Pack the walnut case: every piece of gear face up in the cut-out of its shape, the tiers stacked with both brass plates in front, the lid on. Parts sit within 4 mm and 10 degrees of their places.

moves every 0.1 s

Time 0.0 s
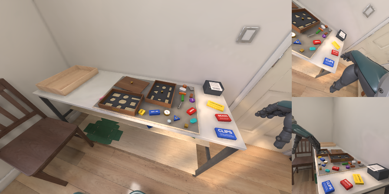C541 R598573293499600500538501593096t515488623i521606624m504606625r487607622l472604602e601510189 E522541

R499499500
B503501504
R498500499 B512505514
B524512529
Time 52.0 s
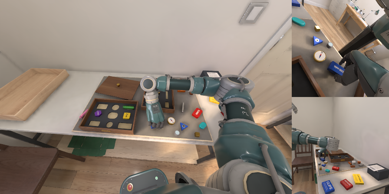C549 R513621308499600500530500405020t515522624i515571626m506543574r490540567l479539560e580566315 E486549

Rt501508498i501492498m500500499r500500498l500500499
Rt500503499i500495499m500500501r500500499
Rt501510498i501488498m500500499r500500499l500500498
Rt501515497i502483496m500500497r500500497l501500497
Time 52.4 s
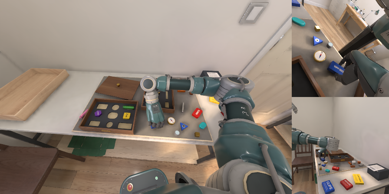C549 R513621308499600500530501405015t515525624i515568625m506543574r490540565l478539559e580566314 E486549

Rt501518496i502482495
Rm500500497r500500497l501501497
Rt501518495m500500497r500500497
Rm500500497l500501498
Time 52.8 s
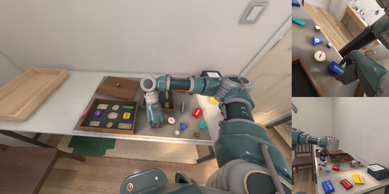C549 R513621308499600500530500405014t515526624i515566625m507543570r490540562l479540555e580566315 E486549

Rm500500497r500500497l500500498
hold
Rm500500497r500501497l500501498
R500495499
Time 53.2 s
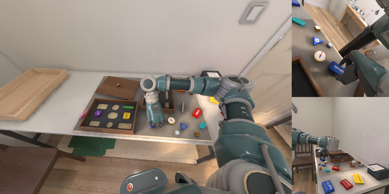C549 R513621308499600500530500405014t515526624i515566625m507544566r490540558l479541553e580566315 E486549

R499487499
R498475499m500501498r499501499l500501498e501488501
R494466498499502500500e498483503
R480468499497505500500
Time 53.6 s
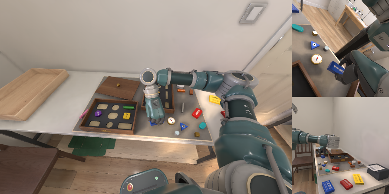C549 R511610308499600499529500404014t515526624i515566625m507544564r490541557l478542551e579562315 E486549

R465478499495509500500m500501499r500502499
R456489499494511500500
R454496499493512499500
R454500499493512499500e466506512
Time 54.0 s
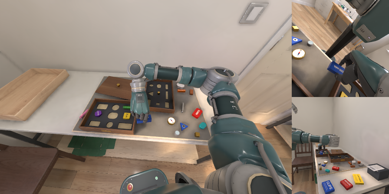C549 R496606307499600491515492402015t515526624i515566625m507545563r490543556l478542551e567562321 E486549

R454501499493512499500e467504510
R455501498493511500500e468505508
R457504499494511500500e469509506
R465513499495509499500e476513503
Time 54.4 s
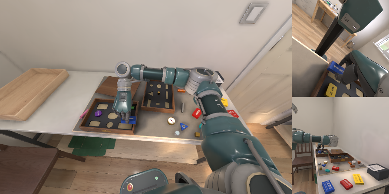C549 R475608307499598480497480402015t515526624i515566625m507545563r490543556l478542551e553565325 E486549

R475520499497507499500e482514501
R487520499498504500500e490511500
R495516499
R499509499
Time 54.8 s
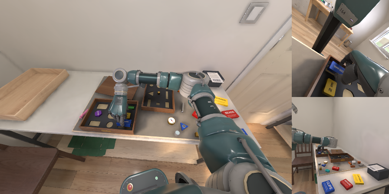C549 R470615307498597477492477403015t515526624i515566625m507545563r490543556l478542551e548569325 E486549

hold
hold
hold
Rt500517496
hold
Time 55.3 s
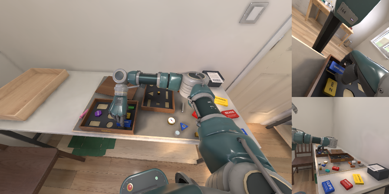C549 R470615307498597478492477403015t515526624i515566625m507545563r490543556l478542551e548569325 E486549

hold
hold
hold
R499501497
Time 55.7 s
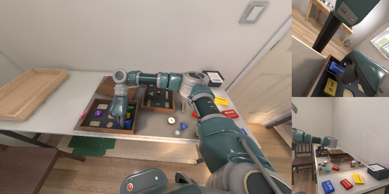C549 R470615307498597478492477403015t514526624i515566625m507545563r490543556l478542551e548569325 E486549

R499502495
R500504496
R500505499
R500505500
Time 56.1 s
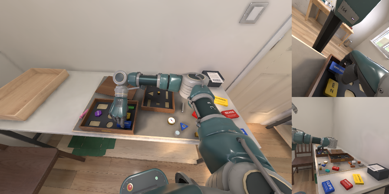C549 R470617306498597478492477403015t514526624i515566625m507545563r490543556l478542551e548570325 E486549

R499505500t501513497i502487497
R499503500t501504499i501495499
Rt500499500i500501500
Rt500499500i500501500
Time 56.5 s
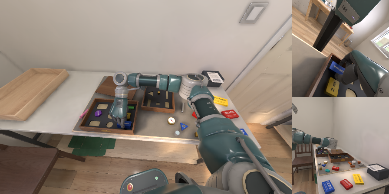C549 R470618306498597477492477403017t514524624i515568626m507545563r490543556l478542551e548571325 E486549

Rt500498500i500502500
Rt500498500i500502500
Rt500496500i500505500m500499502r500499501l500499501
Rm500499505r500500503
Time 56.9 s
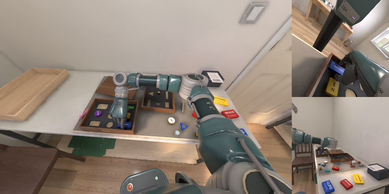C549 R470618306498597478492477403021t514522624i515571626m507545563r490543556l478542551e548571325 E486549

Rm500500506r500499504l500499504
Rt501500500i500500499m500500506r500497504l501497505
Ri500499500m500500506r500498506l501498506
Rm500499505r500500504
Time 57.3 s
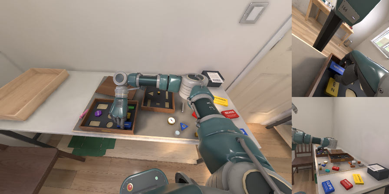C549 R470618306498597478492477403023t515521624i515573625m507544572r490540563l479539557e548571325 E486549

Rr500501503l500501503
Rr500500502l500500502
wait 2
R500496499r500500501
R500490499
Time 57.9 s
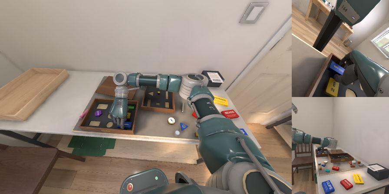C549 R470618306498597478492477403022t515521624i515573626m507543574r490541565l478539559e548571325 E486549

R500482499
R503477499501501499500t500498500i500502500
R519480502501504499500t500493500i500507500e523488498
R537487505502507498500t500487500i500513500e540487494
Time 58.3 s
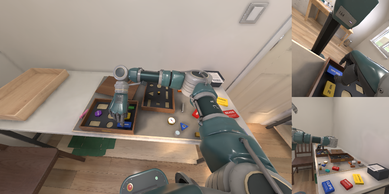C549 R474610307498598479490479403025t515519624i515575626m507544574r490541566l478539559e552567325 E486549

R549493508503509498500t500483500i500516500e552490488
R553497508503510498500e554493483
R554499508503510497500e555494478
R554500508503510497500e551494475
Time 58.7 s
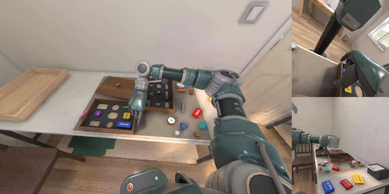C549 R495608311498599483475483405049t515503625i515591626m507544574r490541566l478539559e575563318 E486549

R553499508503510498500e550493471
R553499509503510498500
R554499508503510498500
R554500508503510498500
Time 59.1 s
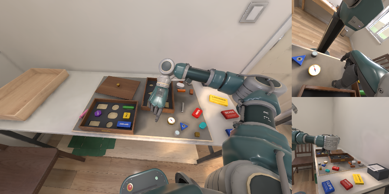C549 R518608315498599488461488409050t515502624i515591626m507544574r490541566l478539559e594561304 E486549

R554500508503510498500
R554499509504510498500
R554499509504510498500e528491463
R553499508503510498500
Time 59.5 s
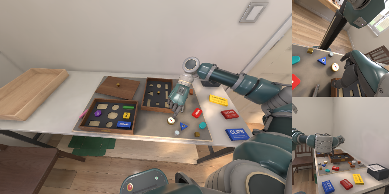C549 R541608319499600493447494415050t515502624i515591626m507544574r490541566l478539559e608559289 E486549

R554499508503510498500
R553500508504510499500
R550499507504510499500
R544499506503509499500
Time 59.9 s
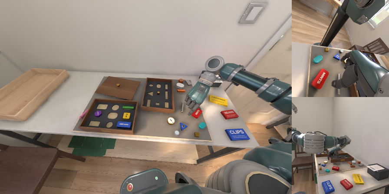C549 R561608323499600498437498423050t515502624i515591626m507544574r490541566l478539559e615557275 E486549

R531499505502506499500
R519500503501503499500
R508500501
R502499499
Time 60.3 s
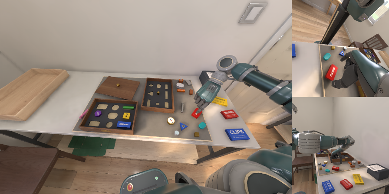C549 R573609325500600500431500428050t515502624i515591626m507544574r490541566l478539559e616556271 E486549

hold
R499499499
hold
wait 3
R498506499501501500500
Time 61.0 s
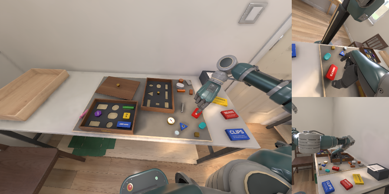C549 R573608325500600500431500428050t515502624i515591626m507544574r490541566l478539559e616556271 E486549

R498513499
R498523499
R498529499t500502500
R498526499
